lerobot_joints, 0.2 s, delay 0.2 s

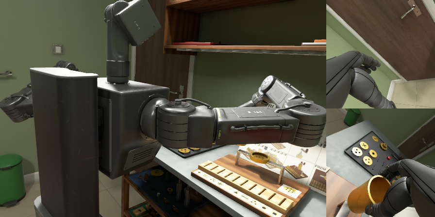R joints 93 50 -82 86 116 -73 -44, 548 -186 1035, 0 -1 -100, 21 98 -1, 48, tips 13 9 105, 20 70 105, 5 69 105, -9 36 47, -18 35 43. L joints 116 130 -85 117 76 -64 10, 294 608 1079, 31 14 -94, -85 -40 -34, 81, tips 13 10 103, 18 -89 104, 3 -90 105, -11 -90 102, -24 -88 86. Torso joints 684. Base. Camera -324 -514 1304, 73 64 -24, 67 -74 6
{"right_j1.pos": 93.2, "right_j2.pos": 50.0, "right_j3.pos": -82.3, "right_j4.pos": 85.6, "right_j5.pos": 116.0, "right_j6.pos": -72.9, "right_j7.pos": -43.6, "right_grip.pos": 60, "right_thumb_x.pos": 13.1, "right_thumb_y.pos": 8.5, "right_thumb_z.pos": 104.7, "right_index_x.pos": 20.1, "right_index_y.pos": 69.8, "right_index_z.pos": 105.4, "right_middle_x.pos": 4.8, "right_middle_y.pos": 69.4, "right_middle_z.pos": 105.2, "right_ring_x.pos": -8.5, "right_ring_y.pos": 35.7, "right_ring_z.pos": 47.1, "right_little_x.pos": -18.2, "right_little_y.pos": 35.1, "right_little_z.pos": 42.7, "left_j1.pos": 116.0, "left_j2.pos": 130.0, "left_j3.pos": -84.9, "left_j4.pos": 117.2, "left_j5.pos": 76.4, "left_j6.pos": -63.7, "left_j7.pos": 10.0, "left_grip.pos": 100, "left_thumb_x.pos": 12.6, "left_thumb_y.pos": 10.4, "left_thumb_z.pos": 103.3, "left_index_x.pos": 17.7, "left_index_y.pos": -89.1, "left_index_z.pos": 104.2, "left_middle_x.pos": 3.3, "left_middle_y.pos": -89.6, "left_middle_z.pos": 105.2, "left_ring_x.pos": -10.5, "left_ring_y.pos": -90.1, "left_ring_z.pos": 102.1, "left_little_x.pos": -23.7, "left_little_y.pos": -87.9, "left_little_z.pos": 85.7, "t1.pos": 684.0, "forward.pos": 0.0, "left.pos": 0.0, "turn_left.pos": 0.0}

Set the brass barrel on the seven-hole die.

{"right_j1.pos": 102.7, "right_j2.pos": 57.6, "right_j3.pos": -96.5, "right_j4.pos": 79.3, "right_j5.pos": 129.7, "right_j6.pos": -81.2, "right_j7.pos": -68.6, "right_grip.pos": 42, "right_thumb_x.pos": 14.6, "right_thumb_y.pos": 39.5, "right_thumb_z.pos": 97.7, "right_index_x.pos": 18.8, "right_index_y.pos": 54.2, "right_index_z.pos": 103.2, "right_middle_x.pos": 5.3, "right_middle_y.pos": 53.1, "right_middle_z.pos": 101.0, "right_ring_x.pos": -8.8, "right_ring_y.pos": 35.1, "right_ring_z.pos": 46.9, "right_little_x.pos": -17.9, "right_little_y.pos": 35.1, "right_little_z.pos": 42.6, "left_j1.pos": 115.9, "left_j2.pos": 129.9, "left_j3.pos": -84.8, "left_j4.pos": 117.1, "left_j5.pos": 76.5, "left_j6.pos": -63.7, "left_j7.pos": 10.0, "left_grip.pos": 100, "left_thumb_x.pos": 12.6, "left_thumb_y.pos": 10.4, "left_thumb_z.pos": 103.3, "left_index_x.pos": 17.7, "left_index_y.pos": -89.1, "left_index_z.pos": 104.2, "left_middle_x.pos": 3.3, "left_middle_y.pos": -89.5, "left_middle_z.pos": 105.2, "left_ring_x.pos": -10.5, "left_ring_y.pos": -90.1, "left_ring_z.pos": 102.1, "left_little_x.pos": -23.7, "left_little_y.pos": -87.9, "left_little_z.pos": 85.7, "t1.pos": 683.4, "forward.pos": 0.0, "left.pos": 0.0, "turn_left.pos": 0.0}
